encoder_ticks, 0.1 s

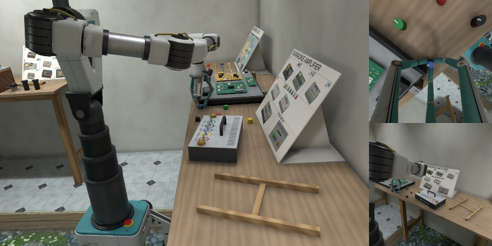R joints 77 -15 -89 66 -106 88 65, 413 281 15, 0 0 -100, -96 -27 0, 19, tips 0 -16 200, 14 8 199, -14 9 200. Torso joints 338. Base. Camera 549 -999 471, -16 91 -38, 99 13 -9
2922,1882,1035,2796,837,3054,2785,19,0,-16,200,14,8,199,-14,9,200,338,0,0,2048

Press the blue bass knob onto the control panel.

2922,1882,1035,2796,837,3054,2785,1,0,-6,196,0,0,193,0,0,194,338,0,0,2048
